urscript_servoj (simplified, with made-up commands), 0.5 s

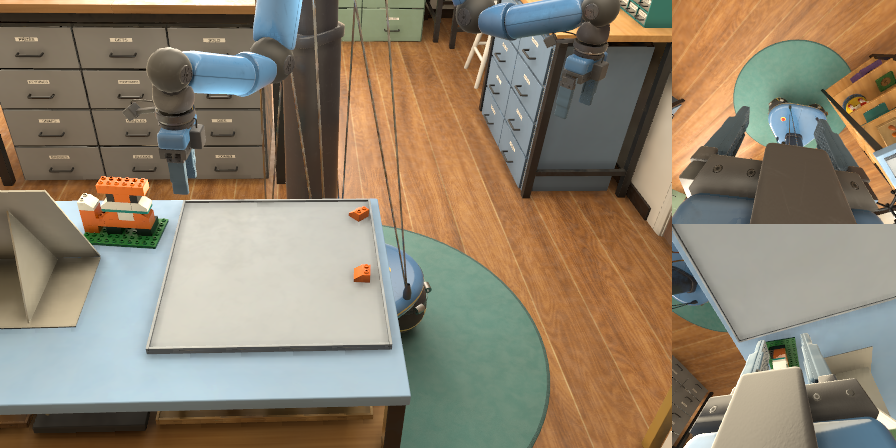R joints 71 11 102 0 -113 -115, 213 -606 1023, 0 0 -100, 69 -72 0, 47. L joints 0 21 92 0 -113 0, 551 217 1046, 0 0 -100, 0 -100 0, 94. Torso joints 833. Base. Camera 1158 -1092 1698, -58 55 -60, 67 74 2
right: servoj([1.2404, 0.1929, 1.7845, -0.0052, -1.9763, -2.0088])
right: rq_move(126)
left: servoj([0.0029, 0.3664, 1.6125, -0.0009, -1.9793, -0.0033])
left: rq_move(0)
set_torso([0.833])
set_base([0.000, 0.000, 0.0000])

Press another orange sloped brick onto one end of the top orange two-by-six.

right: servoj([0.9461, 0.1535, 1.7609, 0.0013, -1.9138, -1.7126])
set_base([0.000, 0.000, 0.0004])
